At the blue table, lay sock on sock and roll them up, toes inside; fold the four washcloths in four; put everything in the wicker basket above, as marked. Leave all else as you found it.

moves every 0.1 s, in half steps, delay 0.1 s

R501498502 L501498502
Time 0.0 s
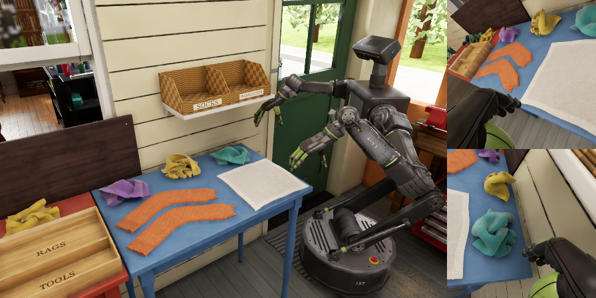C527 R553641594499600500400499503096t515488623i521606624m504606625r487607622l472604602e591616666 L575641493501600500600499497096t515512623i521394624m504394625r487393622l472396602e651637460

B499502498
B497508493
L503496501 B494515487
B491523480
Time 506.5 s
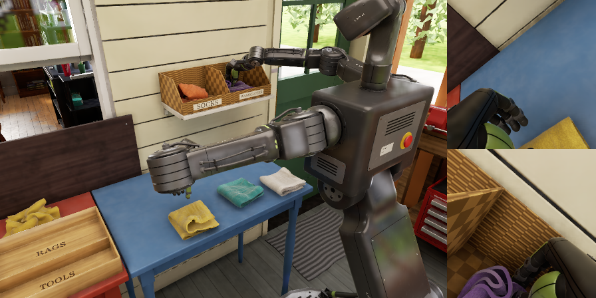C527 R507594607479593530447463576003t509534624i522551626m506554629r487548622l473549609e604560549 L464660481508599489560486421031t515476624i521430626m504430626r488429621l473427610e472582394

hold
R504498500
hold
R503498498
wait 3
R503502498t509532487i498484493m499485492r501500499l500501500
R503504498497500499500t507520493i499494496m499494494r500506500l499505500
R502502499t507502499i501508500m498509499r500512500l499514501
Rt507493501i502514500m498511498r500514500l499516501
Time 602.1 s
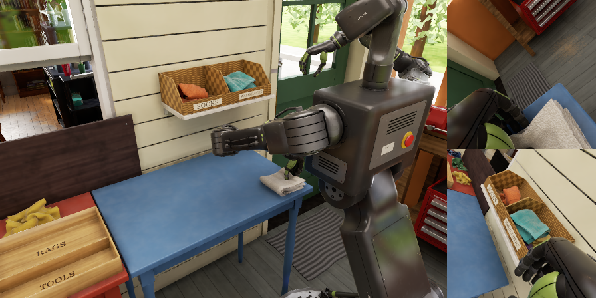C527 R588574567479598504404479521028t515525624i521568625m504568625r488568621l473570609e683572545 L571677530483599496417484446024t515472623i521435624m504431625r487434622l472433609e500607475

Lt501496500i500501500m500501500r500502500l500501500
Lt500500501i500499501
Lt500501501r500502500l500502500
L499500498r500502500
Lt501498500i500502500m500502500l500502500
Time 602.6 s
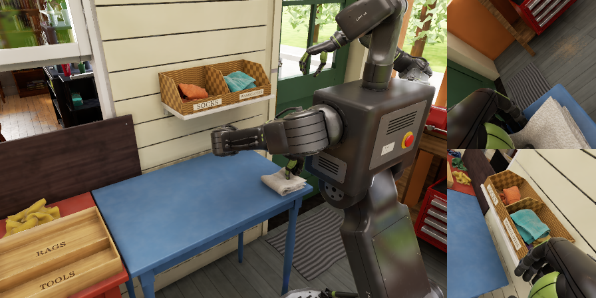C527 R589574568479598504404479521028t515525624i521568625m504568625r488568621l473570609e683572545 L572677530483599496417484446023t515471623i521435625m504432625r487437622l472435609e500607475

L495500496t502488497i500507498m500505499
L494502494t503477492i499512496m500507498r500501500
L494502494t503473490i499513496m500508498r500502500l500501500
L494502494i499512496r500503500l500502500
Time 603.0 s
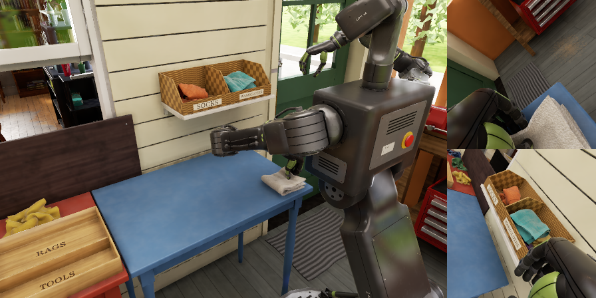C527 R588574568479598504404479521028t515525624i521568625m504568625r488568621l473570609e683572545 L571677529483599496417484446008t516462621i521440623m504438624r487438622l473436609e500607475

L494502494m500506499l500503500
L493502493t502480491i500514496m500506498r500503500l500503500
L493502493r500503500l500503500
L491504494498500501500t503479491i500515496m501506498r500503500
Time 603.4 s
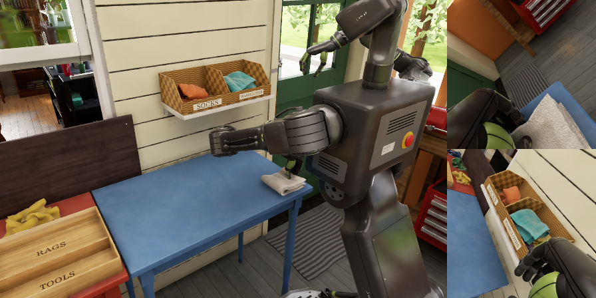C527 R589574568479598504404479521028t515525624i521568625m504568625r488568621l473570609e683572545 L570677529484599496417484447005t516460621i521440624m504440624r487441622l473440609e499607474

L491504494i499515495m501507498r500503500l500502500
Lt502478490i499516494l500502500
Lt502477490m500508498r500503500l500502500
L497502495i500517494l500502500
